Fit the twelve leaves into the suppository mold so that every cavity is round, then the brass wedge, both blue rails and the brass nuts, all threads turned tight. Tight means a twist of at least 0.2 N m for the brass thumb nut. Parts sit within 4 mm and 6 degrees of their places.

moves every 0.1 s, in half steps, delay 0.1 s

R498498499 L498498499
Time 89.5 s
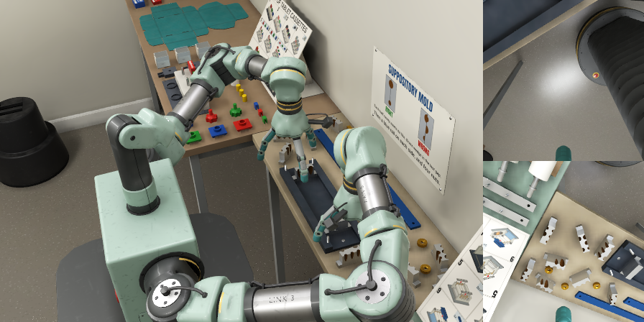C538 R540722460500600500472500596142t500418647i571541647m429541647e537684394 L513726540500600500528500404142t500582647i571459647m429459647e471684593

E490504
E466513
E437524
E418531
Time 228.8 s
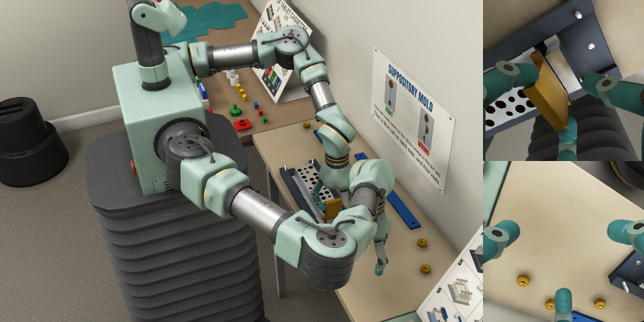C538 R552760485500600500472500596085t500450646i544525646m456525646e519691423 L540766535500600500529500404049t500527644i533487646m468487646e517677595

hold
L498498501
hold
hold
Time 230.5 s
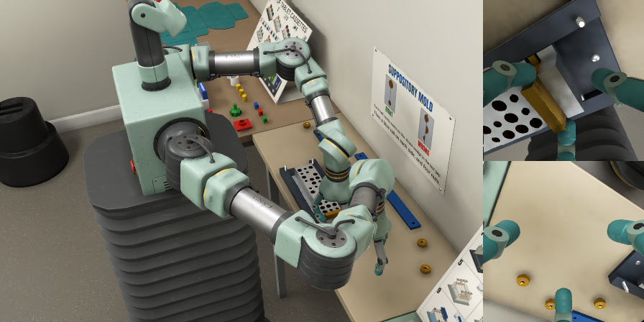C538 R552760485501600500472500596085t500450646i544525646m456525646e519691423 L540776535500600500529500404062t500539646i535483646m465483646e517684593

L498496501i503496500m497496500
hold
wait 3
L498494501
L497492503t500503500i502499500m498499500
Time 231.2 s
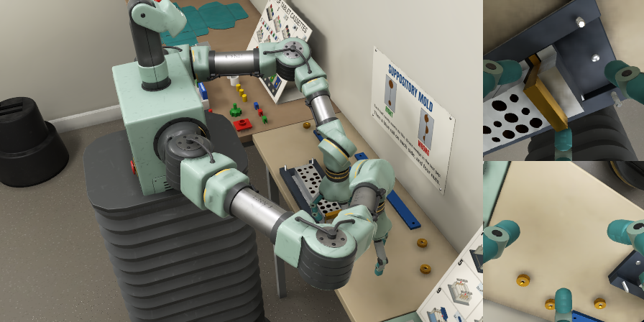C538 R552760485501600500472500596085t500450646i544525646m456525646e519691423 L540776535500600500529500404081t500548647i542476647m458476647e517684593

L495482503
L495468503t500502500
L496450501
L498434501
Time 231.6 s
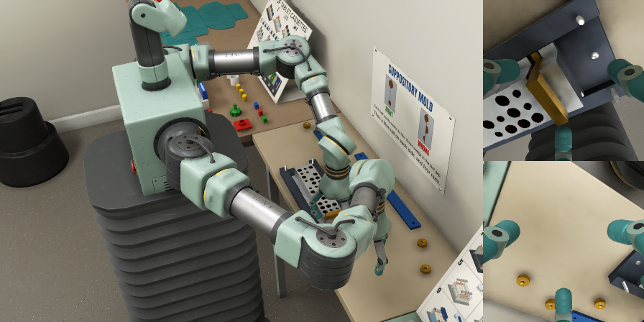C538 R552760485501600500472500596085t500450646i544525646m456525646e519691423 L540774535500600500529500404085t500550647i543475647m457475647e517683593

L498428501
L498430501
L496442501
L496456501
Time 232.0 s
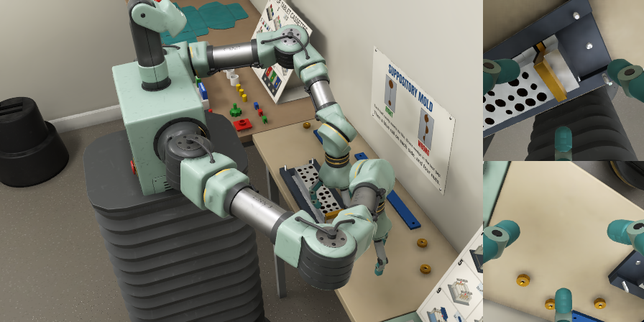C538 R552760485501600500472500596085t500450646i544525646m456525646e519691423 L540764535500600500529500404085t500550647i543475647m457475647e517676595

hold
L498484501
hold
hold
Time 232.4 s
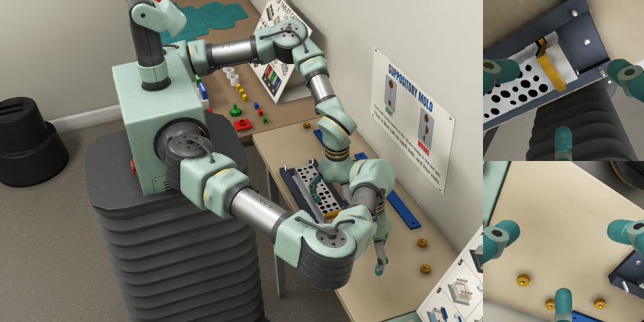C538 R552760485501600500472500596085t500450646i544525646m456525646e519691423 L540759534500600500529500404085t500550647i543475647m457475647e517672595

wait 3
L497498503
L496498505
hold
hold
L497498503
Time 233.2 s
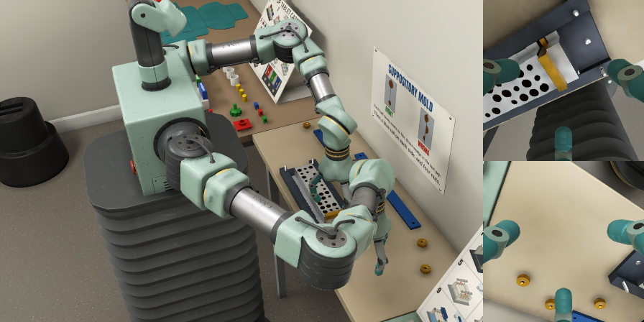C538 R552760485501600500472500596085t500450646i544525646m456525646e519691423 L540759535500600500529500404085t500550647i543475647m457475647e517672595

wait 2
Lt500501500i501499500m498499500
Lt500508502i507496502m492496502
Lt500518502i517490502m483490502
Lt500527500i524487500m477487500
Lt500523498i521488498m480488498
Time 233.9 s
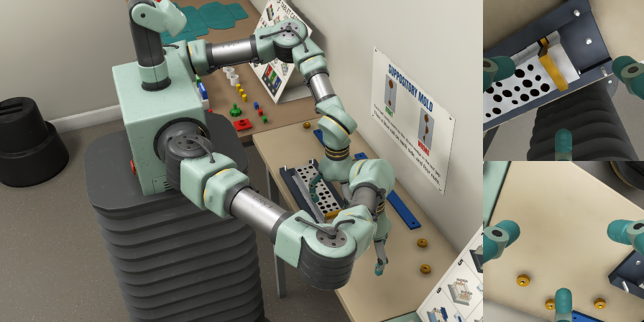C538 R552760485501600500472500596085t500450646i544525646m456525646e519691423 L540759535500600500529500404101t500558648i550471648m449471648e517672596

hold
Lt500506499
hold
hold
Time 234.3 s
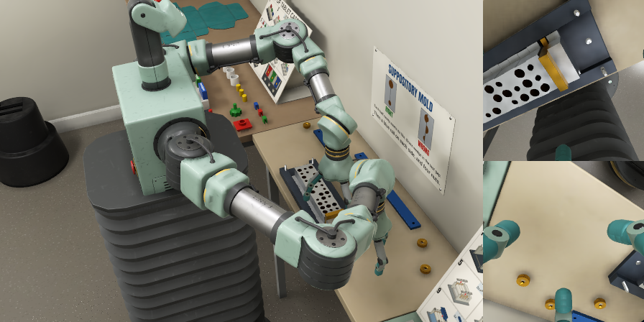C538 R552760485501600500472500596085t500450646i544525646m456525646e519691423 L540759535500600500529500404142t500581647i570459647m430459647e517672596

Lm499500500
Rt500496501i503502501m497502501
Rt500486503i512507503m488507503
Rt500478502i521512502m479512502
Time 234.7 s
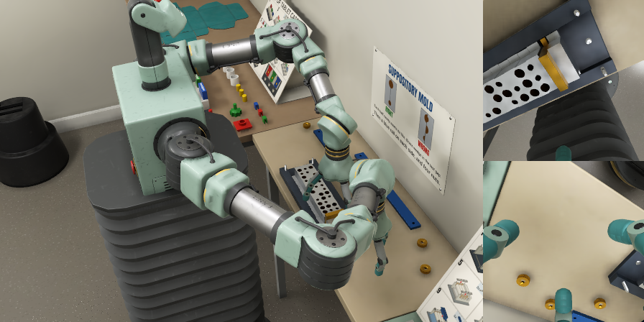C538 R552760485501600500472500596088t500448647i545526647m455526647e519691423 L540759535500600500529500404142t500582647i571459647m429459647e517672596

Rt500473499i523514499m477513499
Rt500483498i516510497m484509497
Rt500488498m491505498
Rt500495499
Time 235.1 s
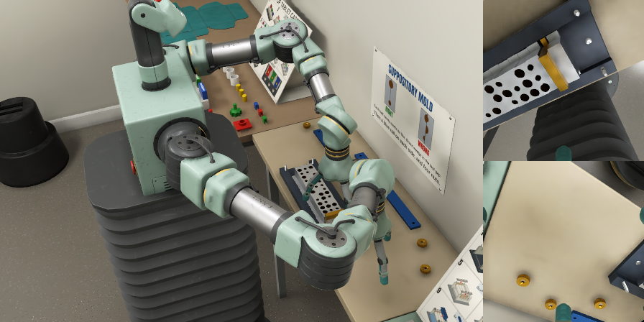C538 R552760485501600500472500596142t500420647i569540647m431539647e519691423 L540759535500600500529500404142t500582647i571459647m429459647e517672596

Rt500498500
R497496503t500505500i497498500m503498500 L497498503t500497500i497502500m503502500
R499498516t500513500i489493500m511494500 L497498518500488500500t500488500i490506500m510506500
R501500534 L496500536500474500500i490506500m510506500
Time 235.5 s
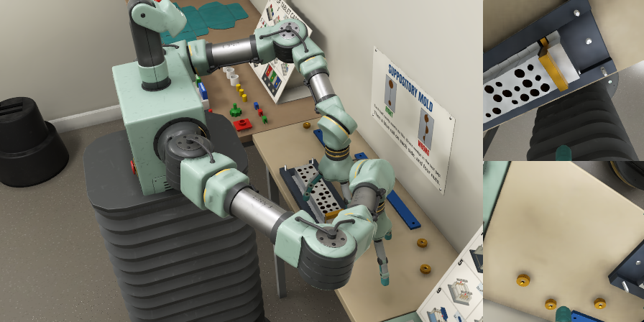C538 R552760485501600500472500596139t500423647i566539647m433539647e520691423 L540759535500600500530500405140t500578647i567461647m433461647e517672596

R505502549t500510499i490494500m509495499 L496502559500458500500t500490500i490505500m510505500
R505502562t500507500i490494500m509495500 L497504576500446500500t500493500i490505500m509505500
R507504569t500506500i490494500m510494500 L497504591500436500500t500494500i490505500m510505500
R509504571t500505500i490494500m510494500e546504557 L497506599500428500500t500495500i490506500m509506500
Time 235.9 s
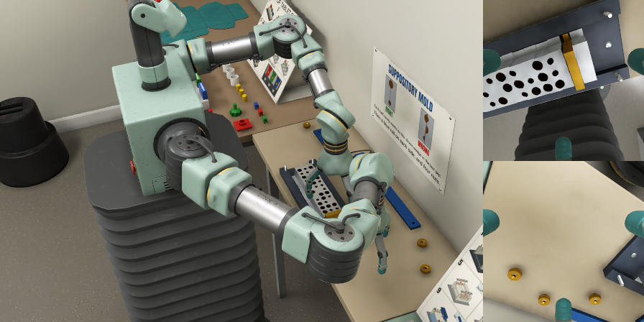C538 R553761493500600500472500596111t500434647i553531647m445532647e525692429 L540760545500600500553500415112t500566647i554468647m445468647e516672605

R510504576t500506500i490494500m510494500e547504561 L497506605500424500500t500494500i491506500m509506500
R509504577t500507500i490494500m510494500e546508565 L498506610500420500500t500493500i490506500m510506500
R510506582t500508500i490494499m510494500 L497506613500418500500t500492500i490506500m510505500
R509508586t500509500i490494495m510494497 L496508615500416500500t500492499i490506497m510505498
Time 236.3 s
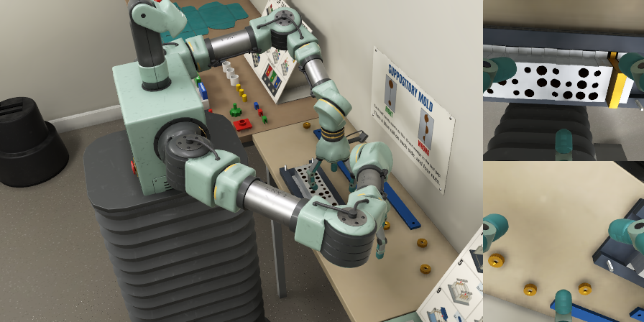C538 R555762503500600500472500596091t500441647i543525647m455526647e530692436 L541761559500600500579500439093t500559647i545474647m455474647e514673616

R510508588t500509500i489494491m510494493 L496510615500414500500t500492500i490506493m510506494
R508510588t500509500i488493487m510494489 L496510615500414500500t500491500i490506489m510506490
R511508586t500509499i494497492m510494488 L496510615500414500500t500491500i490506489m511507488
R509508586t500511493i497498494m504498494 L496512615500416500500t500489494i496502494m504502494
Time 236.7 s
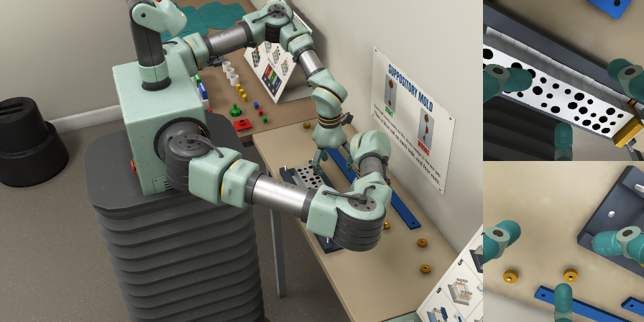C538 R557764518500600500472500596060t500453647i528516635m470517637e538696450 L541763579500600500599500485063t500548647i530483637m469482638e507675634

R511506586t500512489i498499498m504498496 L496512615500416500500t500488490i497502496m504502495
R509506586t500512488 L498510616500416500500t500488488
R511504586t500508496i497498499m503498498 L496508615500416500500t500491494i498501498m502501498
R509504586t500499502i499500500m501500500 L496506615500416500500t500496502i495503497m505503497
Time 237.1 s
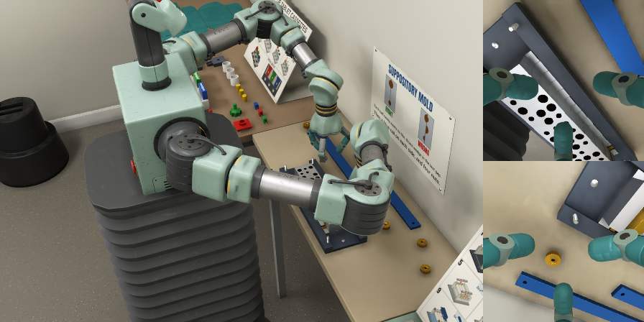C538 R559765529500600500472500596048t500467635i527515633m473515633e541697460 L541765594500600499597500524049t500534636i527485633m473484633e502677644

R511502586t500500499 L496504615500416500500t500502503i499500500m501500500
R509502584t500502496 L498502616502414501500t500499496
R511502584t500502498i498498499m503498499 L498502616502414501500t500500497i499500500m501501500
R509502584t500500499i501500500m500500499 L497502613502414501500t500500497i501499500m499500500
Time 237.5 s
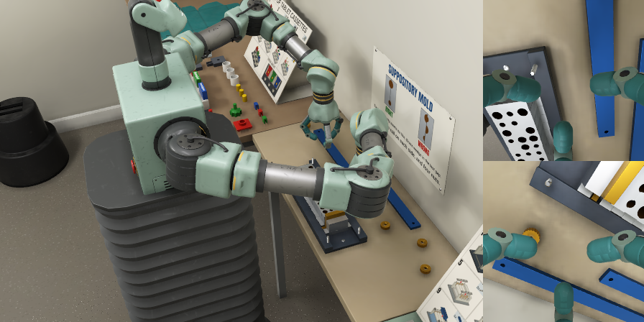C538 R561766542500600500472500596045t500468634i526515633m474515633e544698472 L541766612500600499577500564045t500532636i525485633m475485633e493679655

R511504584t500501499m499500500 L497502613500416500500t500499498
R509504584 L497502613500416500500
R510504582 L497504613501416498500t500498498
R509504577500498500500 L497504613500416500500
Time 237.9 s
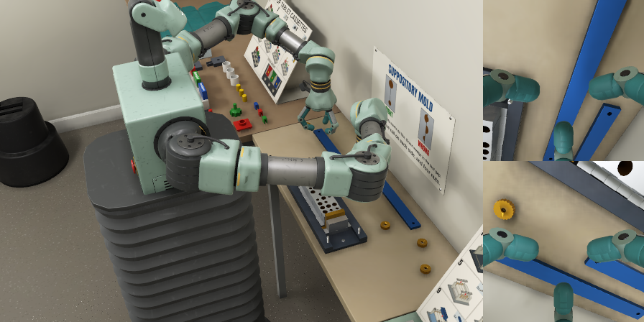C538 R563767555500600500472500596045t500469633i526515632m474515633e546699485 L541767629500600499542501591045t500531633i526485632m474485632e485681663

R509504571 L497506607500420500500
R508506567 L496506601500424500500
R507516556 L498514587502434501500
R506532545 L498526574502442501500
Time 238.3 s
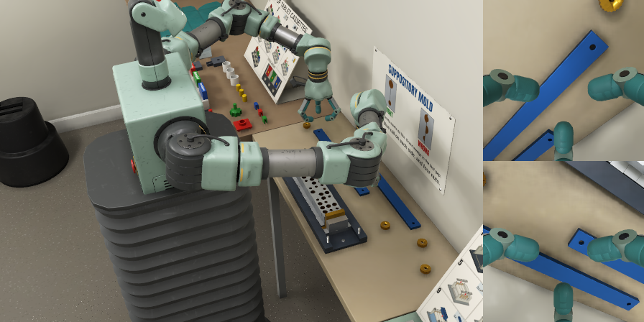C538 R565768566500600499472501596045t500469633i526515633m474515633e545700498 L540768646500600499501501600045t500531633i526485632m474485632e478684668

R504548537 L499544562502452501500
R504556530 L498556549501462498500
R500544521 L497548532501474498500
R499526510 L498530516
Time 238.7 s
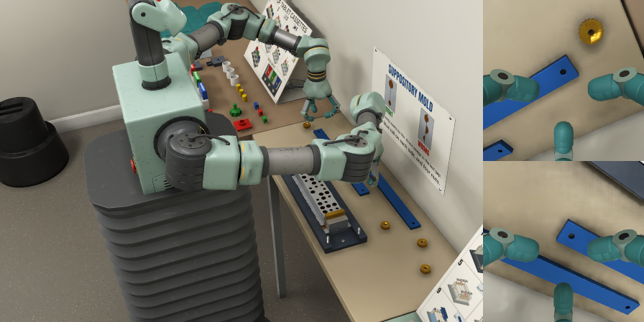C538 R566776573500600499472501596045t500469633i526515633m473515633e543705507 L540776656500600499474501597045t500531633i526485632m474485632e476690669

hold
hold
hold
L499496498
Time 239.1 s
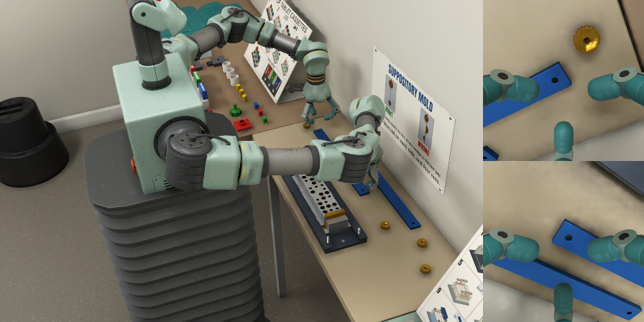C538 R566778574500600500472501596045t500469633i526515633m473515633e542706508 L540778657501600500471501596045t500531633i526485632m474485632e476691669

R499498498
hold
R499498498 L499496496
R499498496 L500496494
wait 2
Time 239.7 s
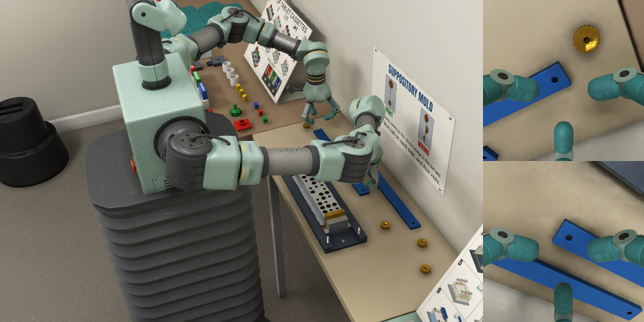C538 R566778574500600500472500596045t500469633i526515633m473515633e542706508 L541778657501600500471501596045t500531633i526485632m474485632e476691669

hold
hold
R497508495 L499506496
R495522495502500501500 L500518494501500502500
R495540495 L498538493e524524482
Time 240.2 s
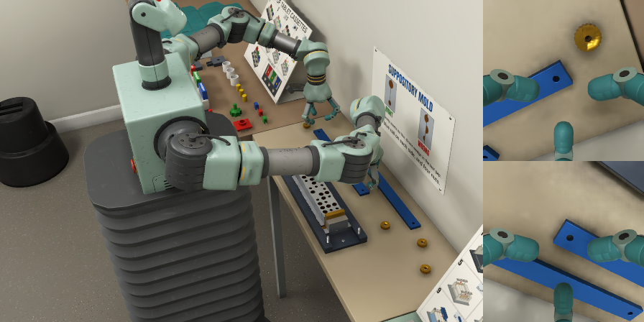C538 R566778574500600500472500596045t500469633i526515633m473515633e542706508 L541778657501600500471501596045t500531633i526485632m474485632e476691669

R497554495 L498552493e520530481
R499556498 L497556495
R496552499 L499552496
R496540499 L497540497
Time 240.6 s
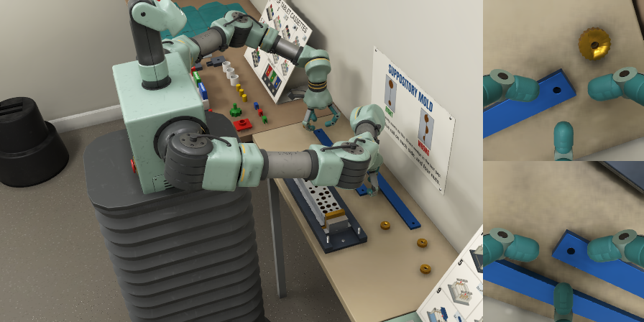C538 R566785573500600500472500596045t500469633i526515633m473515633e541711508 L541785656499600500471500596045t500531633i526485632m474485632e478694667

R497528497t500502500i496498500m504498500 L497528497t500498500i497502500m504502500
Rt500503500m505497500 L497514497t500497500i496503500
R499506498i496498500 Lm504502500
Rt500506500i496498500m505497500 Lt500494500i496502500m504502500
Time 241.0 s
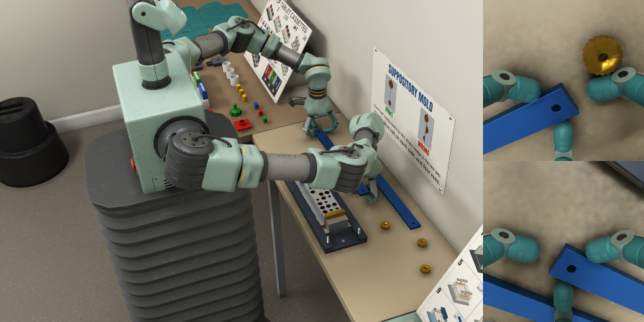C538 R566791573500600500472500596041t500471633i524514633m476514633e539714510 L541791656499600500471500596041t500529633i524486632m476486632e479698666

Ri499500500m505497500 L499498498i496502500m504502500
Rm501500500 Li500499500m499500500
Rt500503500i500501500m500501500 Lt500497500i501499500m499499500
R497500495t500503500 Lt500497500
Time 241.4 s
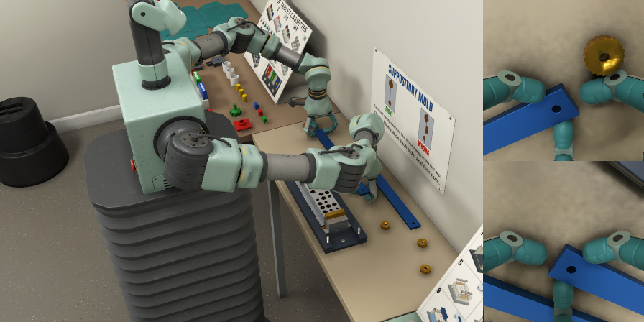C538 R566791574500600500471500596034t500477633i523513633m479512633e539714510 L541791656500600500471500596034t500523633i523487633m477487633e479698666

Rt500503500 Lt500497500
Rt500504500 Lt500497500
Lt500497500
Rt500503500 Lt500497500
Rt500503500 Lt500497500
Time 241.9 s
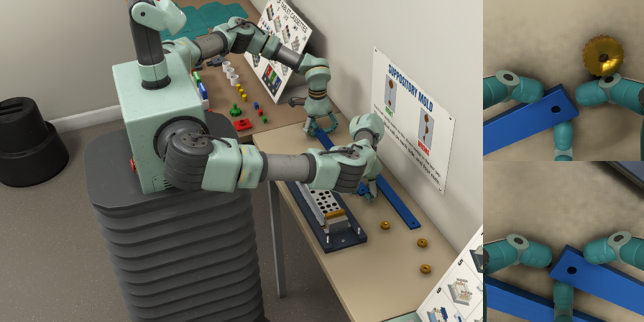C538 R566791573500600500471500596031t500482633i523513633m478513633e539714510 L541791656500600500471500596032t500519633i523487633m477487632e479698666

hold
Rt500503500 Lt500498500
Rt500503500 Lt500497500
hold
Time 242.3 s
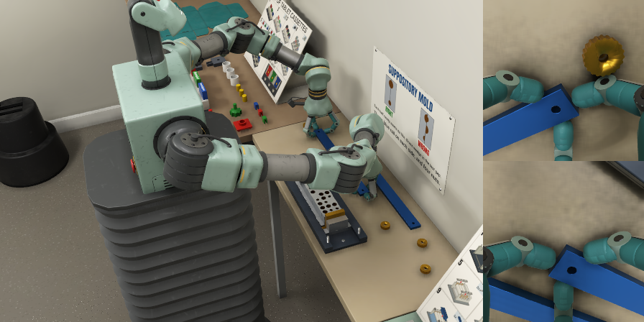C538 R566791573500600500471500596029t500484633i523513633m478513633e539714510 L541791656500600500471500596030t500516633i523487633m477487632e479698666

Rt500503500 Lt500498500
Rt500503500 Lt500497500
Rt500500499i497498499m503498499 Lt500501499i498501499m502501499
Rt500502497i493496496m507496496 Lt500498497i493504497m507504497
Rt500505495i489493494m511493493 Lt500495495i489506494m511506494
Ri489494494m512494494 Lm511506494
